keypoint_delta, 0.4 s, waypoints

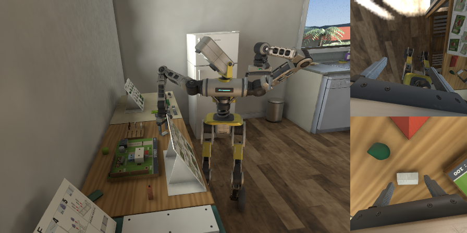R -129 724 1451, -1 100 0, -47 0 -88, 79. L 442 331 1142, 0 100 0, -97 0 23, 110. Base. Camera 1540, -2 39 92, 100 5 0

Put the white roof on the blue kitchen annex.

R500506501517500490486501511 L500500500
